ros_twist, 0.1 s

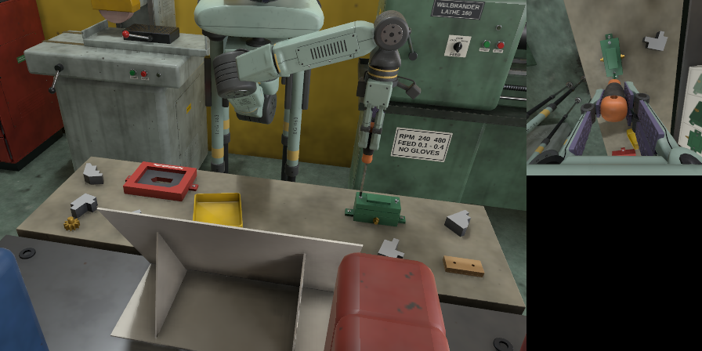R 609 270 1128, 0 0 -100, 94 -33 0, 31. Base. Camera 1521 4 1594, -84 2 -54, 0 100 3

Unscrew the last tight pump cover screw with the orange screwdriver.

twist: {linear: {x: -0.006, y: 0.007, z: -0.004}, angular: {x: 0.00, y: -0.01, z: -2.22}}
gripper: {position: 0.022}
cmd_vel: {linear: {x: 0.000, y: 0.000}, angular: {z: 0.00}}
